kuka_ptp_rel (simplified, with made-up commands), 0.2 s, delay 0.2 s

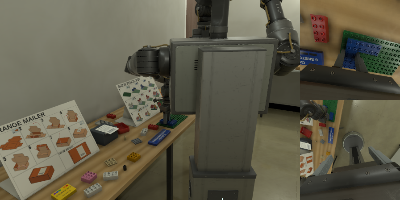R joints 142 4 -90 115 -65 47 -147, 316 5 485, 0 0 -100, 0 -100 0, 110. L joints 79 20 -109 86 -68 -11 35, 525 183 30, 3 4 -100, 86 -51 0, 30. Torso joints 765. Base. Camera -822 207 633, 95 6 -32, 5 -100 -3

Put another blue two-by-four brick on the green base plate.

R: PTP_REL {A1 0.06, A2 0.07, A3 0.19, A4 0.22, A5 0.04, A6 -0.01, A7 0.27}
L: PTP_REL {A1 0.04, A2 0.05, A3 0.02, A4 0.29, A5 -0.07, A6 -0.13, A7 0.22}
L: GRIP(45.7)
